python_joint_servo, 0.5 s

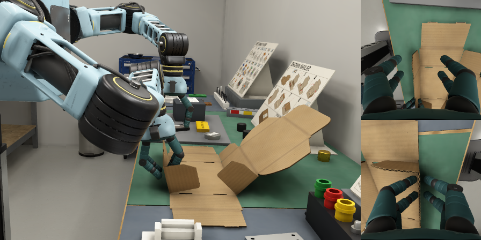R joints 58 37 -82 128 -129 96 88, 360 -78 42, 21 -1 -98, -98 4 -21, 11, tips 19 -14 129, 19 13 129, -19 13 129, -19 -13 129. L joints 105 53 -113 124 -88 74 67, 387 166 102, 0 -4 -100, 100 -4 0, 75, tips 19 46 132, 19 -45 131, -19 -45 131, -19 45 131. Torso joints 733. Base. Camera 313 -927 357, 9 97 -22, 100 -8 4
right.servo_j([1.017, 0.646, -1.425, 2.230, -2.250, 1.675, 1.542])
right.gripper.move(0.011)
right.move_thumb(0.019, -0.014, 0.129)
right.move_index(0.019, 0.013, 0.129)
right.move_middle(-0.019, 0.013, 0.129)
right.move_ring(-0.019, -0.013, 0.129)
left.servo_j([1.830, 0.926, -1.971, 2.165, -1.538, 1.292, 1.162])
left.gripper.move(0.075)
left.move_thumb(0.019, 0.046, 0.132)
left.move_index(0.019, -0.045, 0.131)
left.move_middle(-0.019, -0.045, 0.131)
left.move_ring(-0.019, 0.045, 0.131)
torso.move(0.733)
base.move(0.000, 0.000, 0.000)

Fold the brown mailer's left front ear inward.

right.servo_j([0.988, 0.637, -1.431, 2.120, -2.223, 1.605, 1.469])
right.gripper.move(0.001)
right.move_thumb(0.019, -0.009, 0.131)
right.move_index(0.019, 0.009, 0.131)
right.move_middle(-0.019, 0.008, 0.132)
right.move_ring(-0.019, -0.017, 0.131)
left.servo_j([1.828, 0.929, -1.972, 2.165, -1.538, 1.290, 1.158])
left.move_index(0.019, -0.046, 0.131)
left.move_middle(-0.019, -0.046, 0.131)
left.move_ring(-0.019, 0.046, 0.131)
